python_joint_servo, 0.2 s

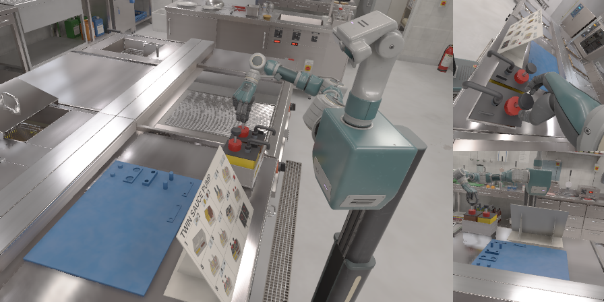R joints 111 122 -99 96 117 -93 -78, 230 -528 232, 1 1 -100, 55 83 1, 46, tips 15 16 125, 24 76 125, 6 77 126, -10 42 59, -21 40 53. Torso joints 838. Base. Camera 475 683 892, -12 -82 -57, -99 10 8
arm.servo_j([1.938, 2.132, -1.729, 1.679, 2.044, -1.625, -1.360])
arm.gripper.move(0.046)
arm.move_thumb(0.015, 0.016, 0.125)
arm.move_index(0.024, 0.076, 0.125)
arm.move_middle(0.006, 0.077, 0.126)
arm.move_ring(-0.010, 0.042, 0.059)
arm.move_little(-0.021, 0.040, 0.053)
torso.move(0.838)
base.move(0.000, 0.000, 0.000)

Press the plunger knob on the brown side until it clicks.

arm.gripper.move(0.048)
arm.move_thumb(0.015, 0.015, 0.125)
arm.move_index(0.024, 0.078, 0.125)
arm.move_middle(0.006, 0.078, 0.126)
arm.move_ring(-0.010, 0.041, 0.064)
arm.move_little(-0.021, 0.039, 0.057)
